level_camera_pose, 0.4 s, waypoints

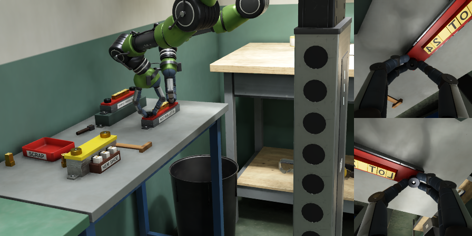R -50 468 1750, 1 100 1, -2 -1 100, 16, tips 0 -17 144, 12 16 146, -12 16 146. L -124 469 1595, -1 100 0, 98 1 20, 17, tips 0 17 144, 12 -16 146, -12 -17 146. Base. Camera 519, -2 30 95, 100 6 0
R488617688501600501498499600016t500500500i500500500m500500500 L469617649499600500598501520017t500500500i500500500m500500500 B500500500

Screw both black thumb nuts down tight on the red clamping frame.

R487617688501600500583499555001t500513494i500488495m500489496 L469617648500600500574501432001t500488496i500507497m500508497
